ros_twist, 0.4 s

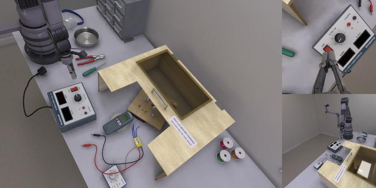R 349 33 167, 34 3 -94, 76 -60 25, 0. Camera 862 -101 868, -34 42 -84, 56 81 18

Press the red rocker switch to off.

twist: {linear: {x: 0.002, y: -0.016, z: -0.066}, angular: {x: -0.01, y: 0.06, z: -0.03}}
gripper: {position: 0.001}
